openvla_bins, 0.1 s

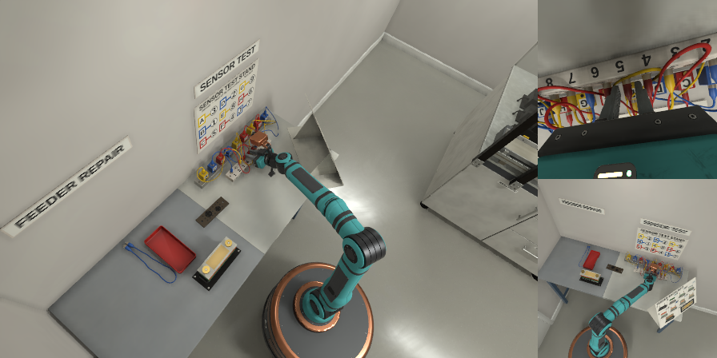R -99 -129 1581, -78 -25 58, -57 65 -50, 26. Camera 1339, 15 -51 -85

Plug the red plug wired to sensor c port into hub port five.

131 129 125 128 128 128 54
